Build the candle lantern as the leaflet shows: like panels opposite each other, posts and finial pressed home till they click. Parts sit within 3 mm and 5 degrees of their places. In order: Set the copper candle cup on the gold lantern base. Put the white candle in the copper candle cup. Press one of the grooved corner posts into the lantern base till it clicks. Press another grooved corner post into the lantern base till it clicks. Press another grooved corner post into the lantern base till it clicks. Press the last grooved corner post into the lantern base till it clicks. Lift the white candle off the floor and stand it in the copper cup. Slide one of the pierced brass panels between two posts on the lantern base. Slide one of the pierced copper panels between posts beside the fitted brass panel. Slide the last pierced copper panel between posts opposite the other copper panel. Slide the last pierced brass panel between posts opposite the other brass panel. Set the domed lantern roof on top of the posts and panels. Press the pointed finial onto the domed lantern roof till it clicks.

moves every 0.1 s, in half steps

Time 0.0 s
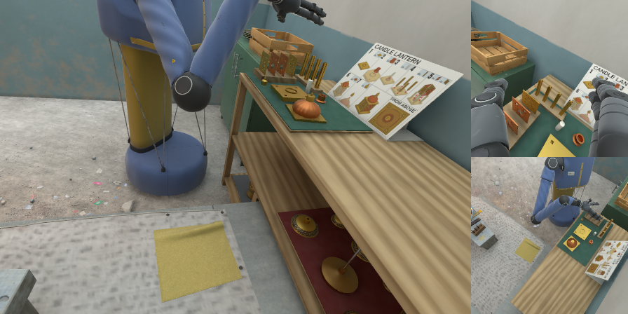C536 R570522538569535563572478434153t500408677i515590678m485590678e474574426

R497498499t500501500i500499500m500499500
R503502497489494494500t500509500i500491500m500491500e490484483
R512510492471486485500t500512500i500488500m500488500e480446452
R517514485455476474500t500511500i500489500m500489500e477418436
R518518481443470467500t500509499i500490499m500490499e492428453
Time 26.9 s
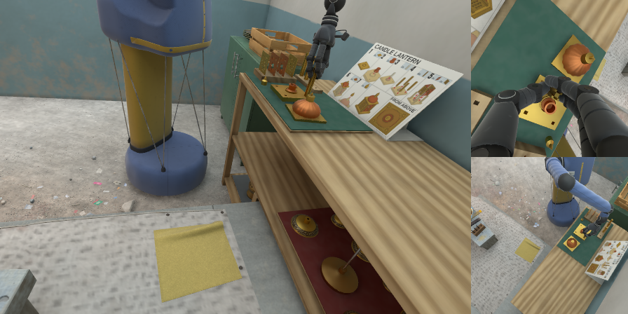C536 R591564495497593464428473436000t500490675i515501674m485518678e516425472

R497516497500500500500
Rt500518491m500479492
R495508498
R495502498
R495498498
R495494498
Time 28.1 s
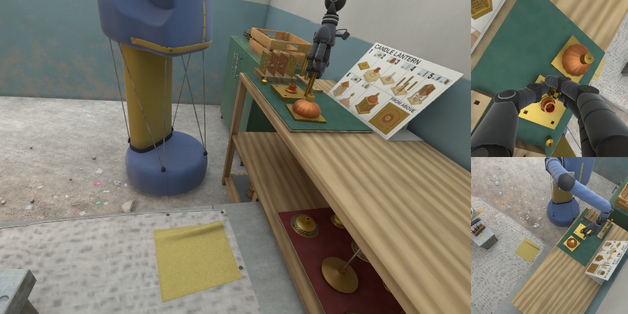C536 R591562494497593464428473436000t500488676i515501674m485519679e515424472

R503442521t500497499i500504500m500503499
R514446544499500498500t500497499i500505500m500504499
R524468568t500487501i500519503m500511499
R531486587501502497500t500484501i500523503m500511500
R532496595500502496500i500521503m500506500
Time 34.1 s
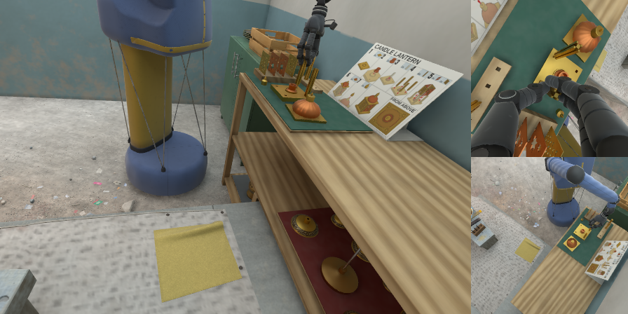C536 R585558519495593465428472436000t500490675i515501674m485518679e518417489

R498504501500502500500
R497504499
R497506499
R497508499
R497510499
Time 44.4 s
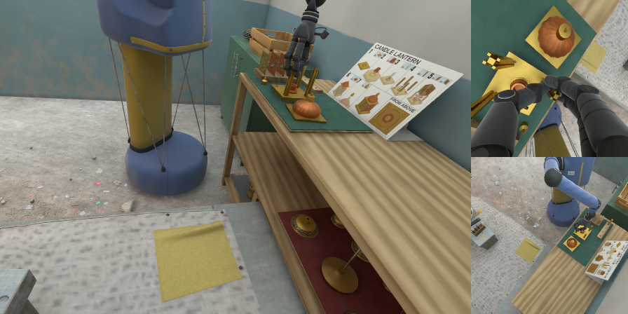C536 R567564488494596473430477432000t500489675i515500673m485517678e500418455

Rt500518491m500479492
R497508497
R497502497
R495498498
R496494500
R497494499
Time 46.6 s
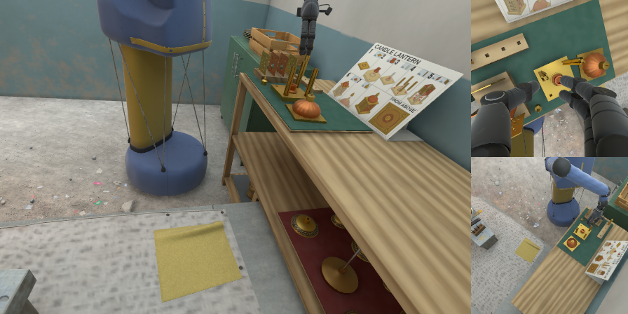C536 R580548521514597479482481403038t500469677i515529678m485530678e499406472

R528496582502462495500e526504539
R528496580502462495500e527506534
R529496579502462495500e526508532
R529496579502462495500e527510534
R529496579502464495500e526512532
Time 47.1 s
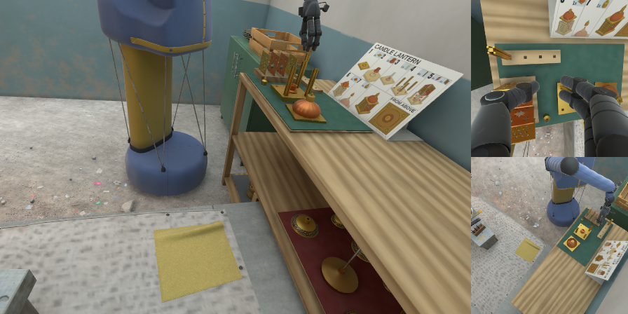C536 R589547544524596486516482403038t500469677i515530678m485530678e505405484

R530496581502462495500e526512532
R530496581502462495500e525514530
R529496579504462494500e525514530
R529496579503462497500
R528498575502464495500
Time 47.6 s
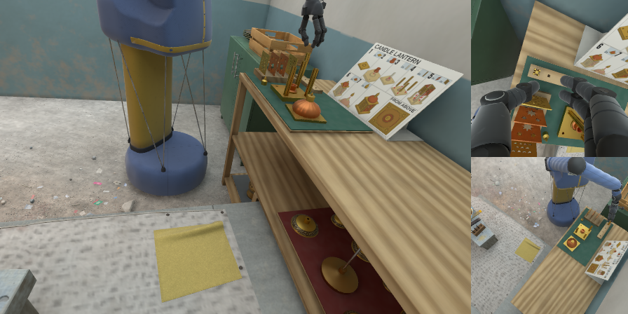C536 R598546566531595497549482415038t500469677i515530678m485530678e510406494

R520514559502468495500
R513526538502472495500
R506526519500480496500
R501520506500490496500
R496510500501496497500
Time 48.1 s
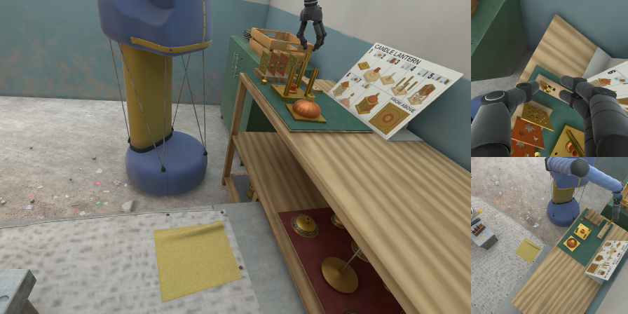C536 R602552574534594503563480425038t500469677i515530678m485530678e515410498

hold
hold
hold
R497512499t500504500i500495500m500496500
R497528499t500505500m500495500
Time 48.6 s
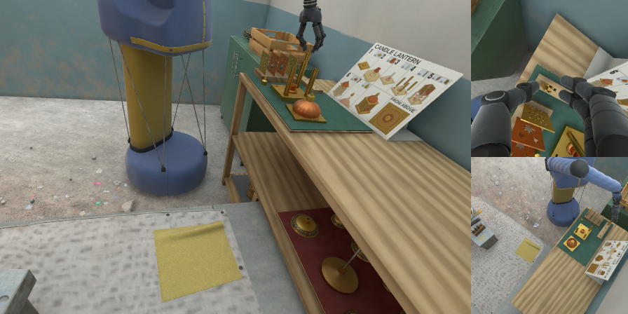C536 R601553574534594504563480425037t500470677i515529678m485529678e516411497

R497538499t500505500i500494500m500495500
R499540498501500497500t500505500i500494500m500495500
R497532499t500505500i500494500m500495500
R497522499t500505500i500494500m500495500
R497508499t500505500i500494500m500495500
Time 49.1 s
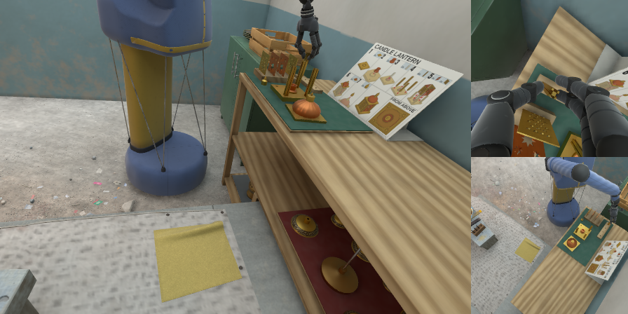C536 R602563574535594504563480425020t500478677i515520678m485521678e520417497

Rt500505500i500494500m500495500
R497498499t500505500i500494500m500495500
Rt500505500i500494500m500494500
Rt500505500i500494500m500494500
Rt500499500i500494500m500500499
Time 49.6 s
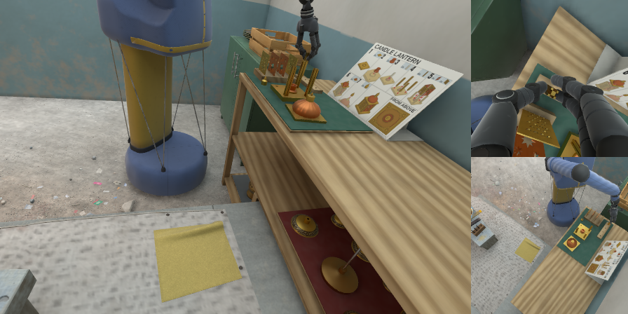C536 R602563574535594504563480425007t500485677i515511679m485516679e520417497

Rt500504498i500497498m500495498
Rt500512494i500492495m500489495
Rt500521490i500488493m500483493
Rt500521490i500488494m500481492
Rm500480492
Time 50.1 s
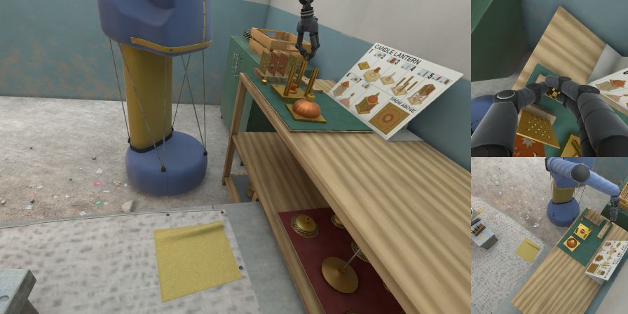C536 R602564574535594504563480425000t500488675i515500673m485517678e520417497

Rt500518491
R496494500
R496480500e495494504
R497462499
R496444495
R492434486
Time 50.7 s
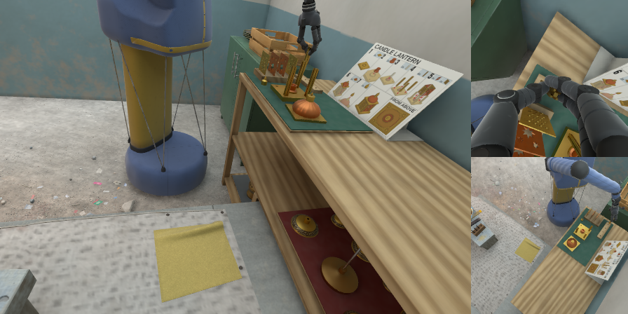C536 R601555573535594504563480425000t500489675i515500673m485517679e517413497

R480448452498498501500t500517492m500478491
R467470418496498502500
R461488399496500502500e461484434
R457496396496500500500e461488434
R451500402496498500500e461492434
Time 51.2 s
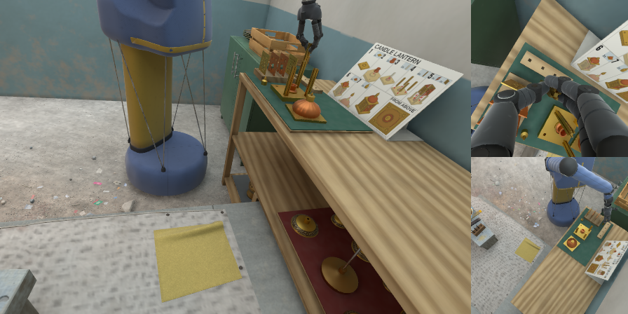C536 R592550550535594502564478426000t500489675i515500673m485517679e505406482

R443500405496498502500e457494434
R436498408496500502500e453494436
R428500414496500502500e450494439
R421502419496500502500
R418500427496500502500
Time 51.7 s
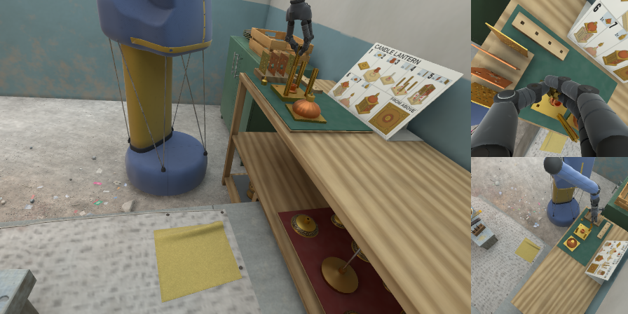C536 R574550527534594499565476428000t500489675i515500673m485517679e489402463

R419500434495500502500e449494451
R424504440e455496459
R443516456496498502500m500477490e474508463
R460528470e501534460
R480528485498500501500e518544463
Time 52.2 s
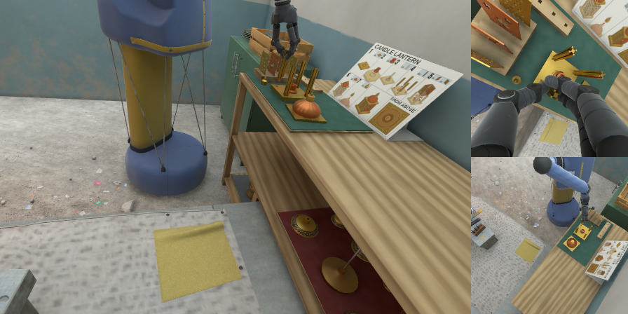C536 R559555515534594497566475429000t500489675i515500673m485517679e478403450

R490520493e522540472
R497510497e518526487
Re511514495
hold
Rt500516493
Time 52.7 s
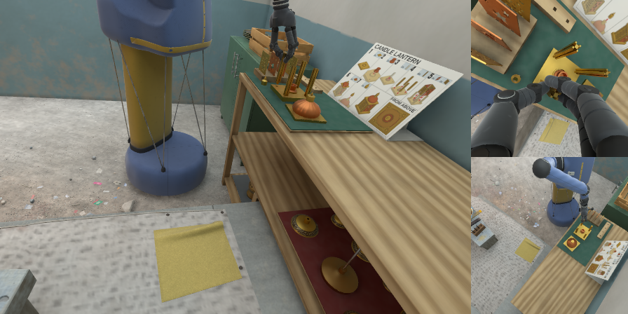C536 R559557514534594497565474429000t500489675i515500673m485517679e480407447

hold
R496504502497502499500
R495508504497504499500
R495508504499504498500
R496506502
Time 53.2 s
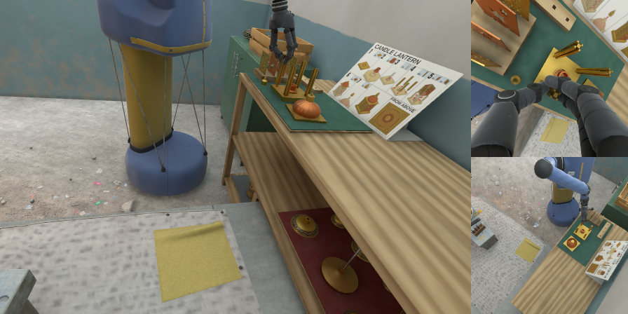C536 R558559515534594495564473428000t500489675i515500673m485517679e482408449

R497508499
R497508499m500476489
R497510499
R497512499
R497516499
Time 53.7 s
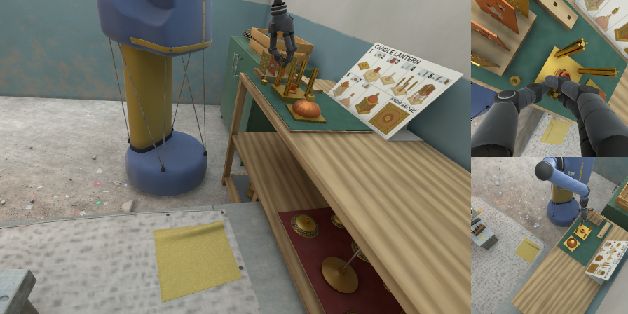C536 R559562515534594495564473428000t500489675i515500673m485517679e484410448

R496516500
R496514500
R497516499
hold
Rt500517491m500479492
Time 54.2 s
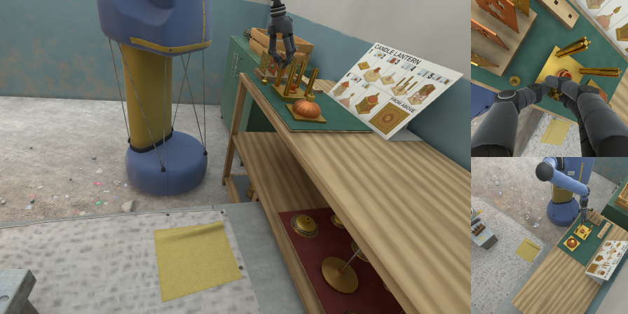C536 R558563515535594495563472428000t500490675i515500673m485518678e486411448

R497506499
R497500499
R499496498
R497494499
R497494499
hold
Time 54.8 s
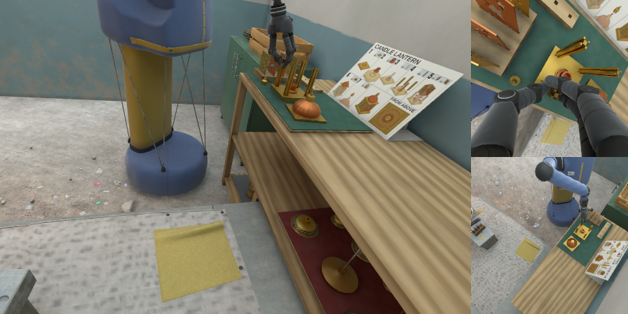C536 R558563515534594495563473428000t500490675i515500673m485518679e485411448

hold
E493501
E473503
E444506
E411510
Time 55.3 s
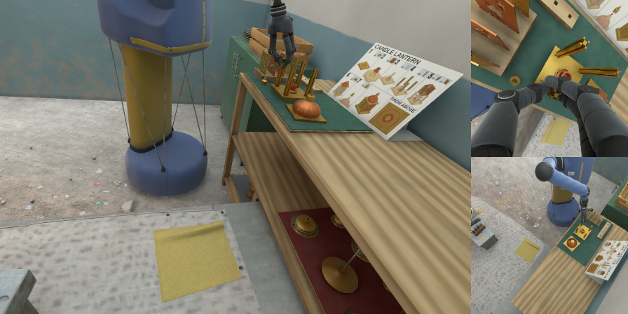C536 R558563515534594495563473428000t500489675i515500673m485517679e485411448

E382514
E360516
E349517
E349517
E361516
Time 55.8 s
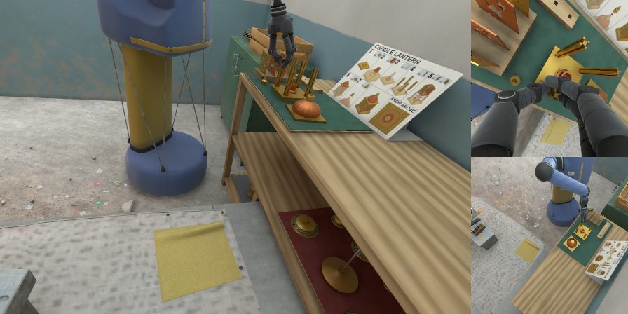C536 R558563515534594495563473428000t500489675i515500673m485517679e485411448

Rt500517491i500495497 E383514
E413510
Ri500495498 E448506
Rt500516491i500496498
Rt500517491i500495498
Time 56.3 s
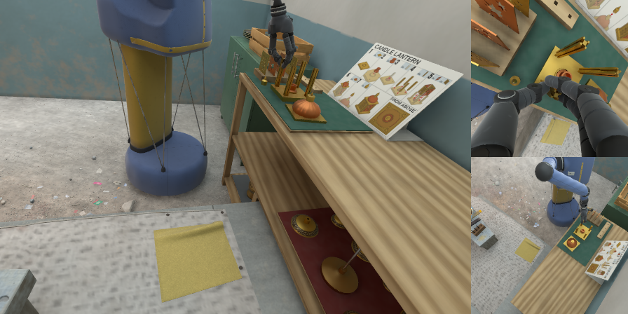C536 R558563515534594495563473428000t500489675i515500673m485517679e485411448

Rt500516491i500496498
Rt500517491i500495498
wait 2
Rt500512493i500497498m500484494
R498490500t500503498i500500499m500495498
R498472500t500497500i500503500m500501500e486486504
R496452501t500497500i500505501m500502500
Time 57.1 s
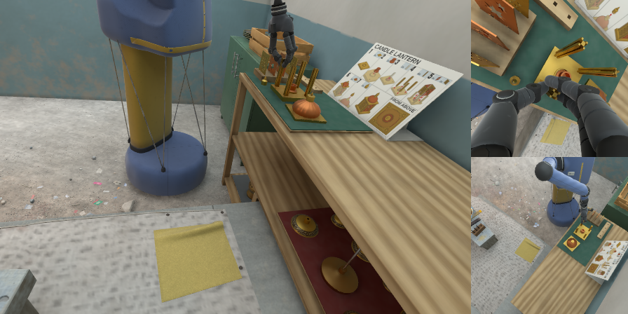C536 R559561515534594495563473428000t500487675i515501673m485518679e484409448

R492442497504508501500t500496500i500505501m500503500
R487448492506518503500t500496500i500505501m500504500
R475466477509528505500t500487501i500519503m500511500
R461482465511534507500t500483501i500524503m500514499e462498473
R454488460513536506500t500485501i500523503m500510499e457502465
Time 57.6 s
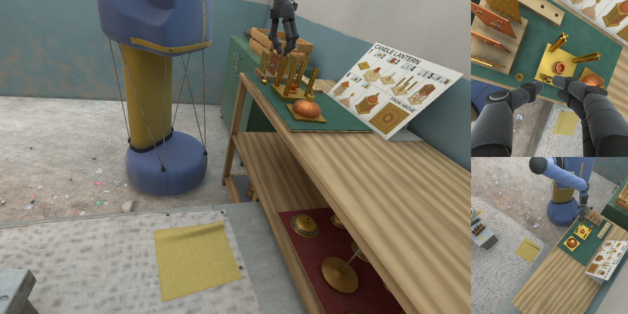C536 R555550512531595495552478417020t500478676i515513676m485525679e472404445

R452488460511534507500m500505499
R455488462511534507500e459520453
R455488462511536507500e461542435
R452488458511536507500e457540437
R452490458511536507500i500501500
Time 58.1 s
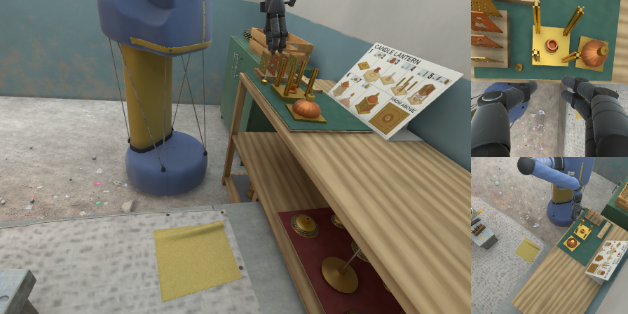C536 R543547501525597496522491403044t500466676i515531678m485533678e457409430

R452488460511536509500
R453488462511534509500
R455488462509534507500
R454488460509536507500e453546448
R455488462509536507500e453550450
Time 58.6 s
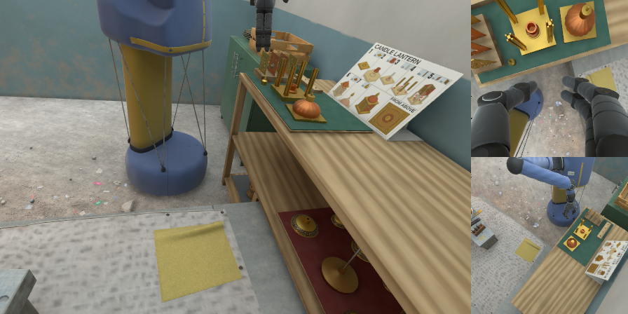C536 R529544489517598500486502401044t500466676i515532678m485533678e441416418

R454490460507536507500e453532466
R455488462505536509500e459514481
R453486462505536509500e458510485
R455488464503536510500
R455488462503536510500
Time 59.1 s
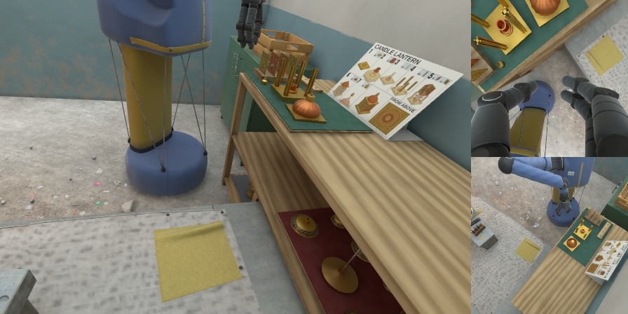C536 R517541478511599501453506412044t500466676i515532678m485533678e425421411

R455490462503536510500
R452488460503536510500
R453488462503536510500e458514489
R455488462503536510500e458514489
R455488462503536510500e460518489
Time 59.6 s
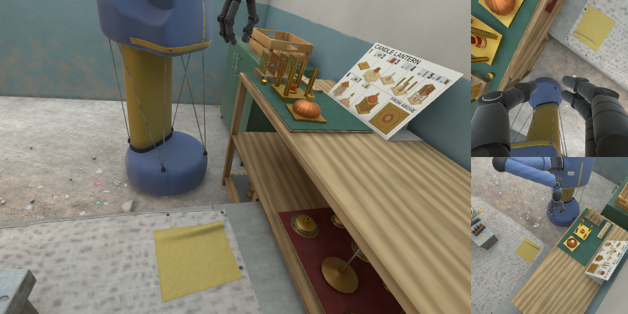C536 R505538468504600503428505431044t500466676i515532678m485533678e409427407

R455490464503536510500e462520489
R459494465503536510500e466520488
R463498469503534510500e475518491
R477506481501524508500
R491512493501514504500
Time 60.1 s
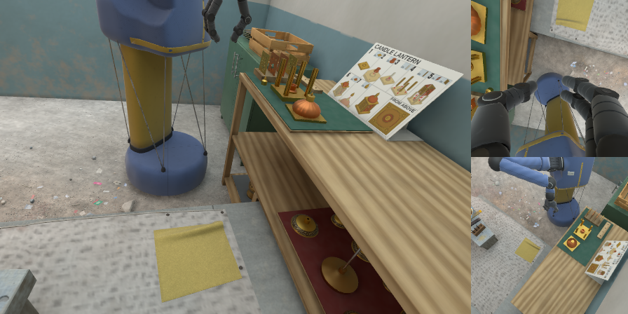C536 R494537459498600507409501459044t500466676i515532678m485533678e398433404

R498508498498506502500
R498502500
hold
R499498504500500500500
R498502502
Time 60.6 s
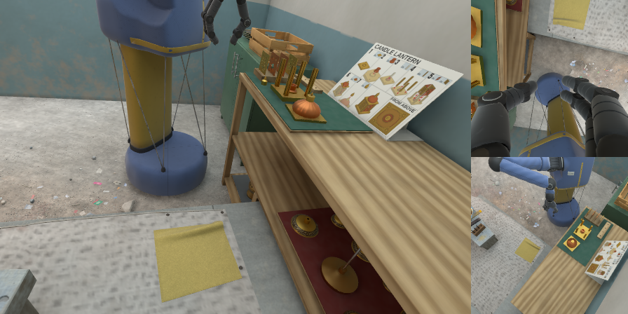C536 R494538458497600507408500462044t500466676i515532678m485533678e399433404

R496522499498500500500t500503500i500498500m500498500
R492546497496498499500t500502500
R489570493496498497500t500503500m500497500e520530485
R487590492496498497500t500499500i500501500m500500501e522536481
R485600492494498497500t500500501i500500501m500499500e525542476
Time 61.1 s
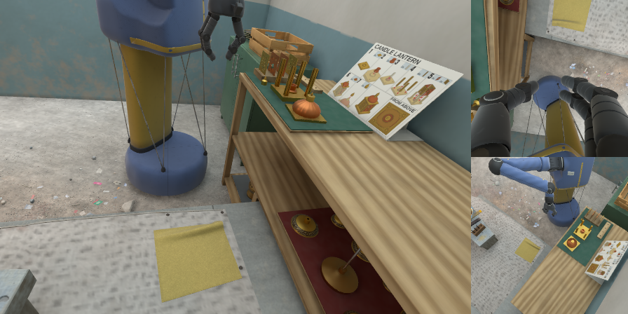C536 R492553456498600504408500461040t500468676i515530678m485531678e401439400

R483602490493498495500e528546480
R481602490493496495500
R477602491491496495500
R477604493491498495500t500500499e527552478
R473604494493498495500e526552482
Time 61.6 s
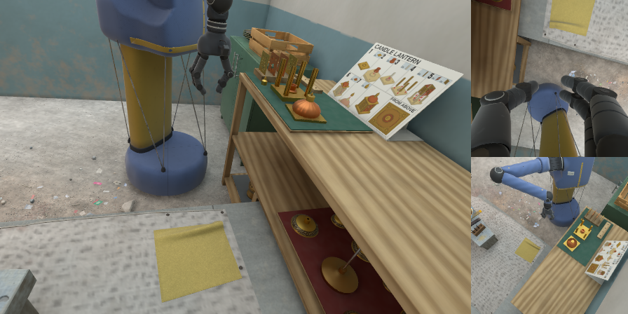C536 R487582453500600498409500458040t500468677i515531679m485530678e407453394

R469602492493496495500e520556483
R467598492491496495500
R465600495491496495500
R461600495491496495500e514566484
R457598496493498495500
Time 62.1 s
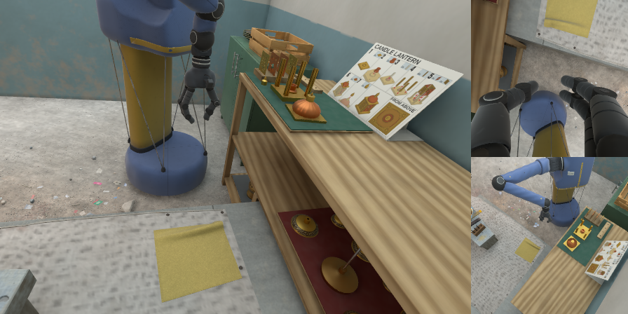C536 R478610451504600491411499455040t500468676i515531679m485530678e411469390

R455596496493498495500
R451596496496500497500e478584487
R449594497500504500500e460584489
R445592495502506500500
R443590496502506500500
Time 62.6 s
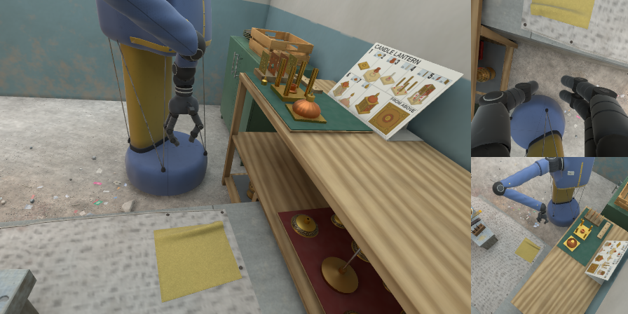C536 R465636449504599489410499457040t500468676i515531679m485530678e403490387

R441588498504508499500
R437586498504508499500
R433582499504506499500e439552508
R431580499504506499500e435550511
R427578500504506499500e437544512
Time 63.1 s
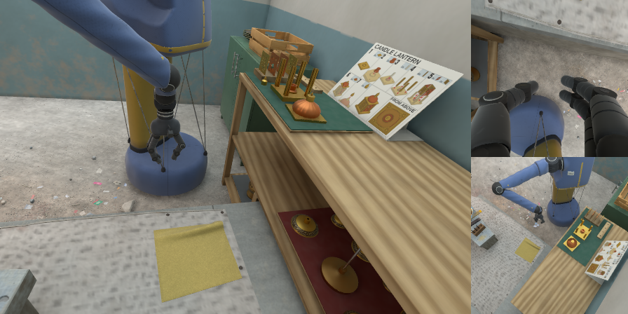C536 R448660449502600492407499463040t500468676i515531679m485530678e388505388

R426574502504506499500e445534511
R424572502504508499500e447532513
R422572504504508499500
R422572504504506499500
R422570502504506499500
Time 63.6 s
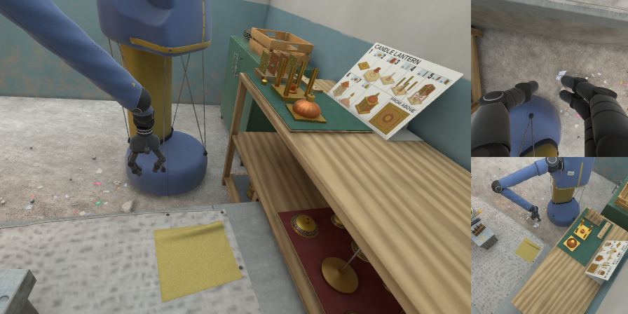C536 R427680449501600496405499469040t500468676i515531679m485530678e376514391

R420570503502506500500
R420570503502506500500
R420570505504506499500
R420570503504506499500
R420570503504506499500
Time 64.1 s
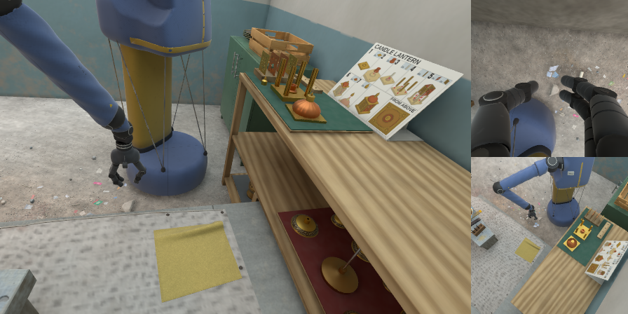C536 R408698450500600498403499474040t500468676i515531679m485530678e375522393

R420570503504506499500
R420570505504506499500
R420570505504506501500
R420568503506504501500
R419568501506504501500
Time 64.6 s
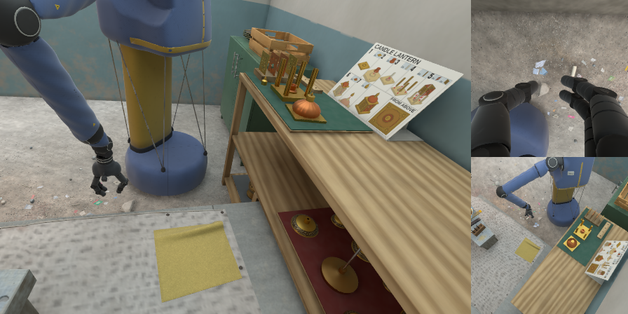C536 R384720450499600503402500480040t500468676i515531679m485530678e379536395

R420568503506504501500
R418568503506504501500
R418568503506502501500
R420566503506502501500
R422568502506504501500
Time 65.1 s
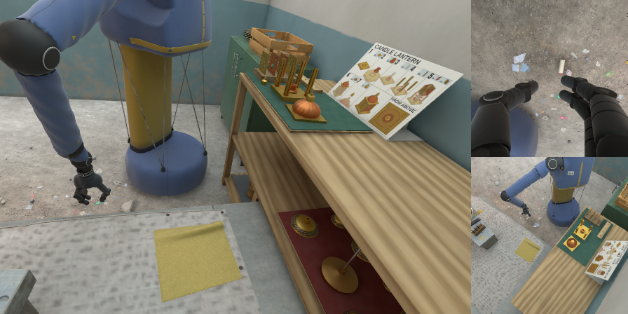C536 R362739451498600510402500482040t500468676i515531679m485530678e382553400

R423572500506504501500
R434576501506504501500
R448578501
R466580503
R480578503500500500500e480566547
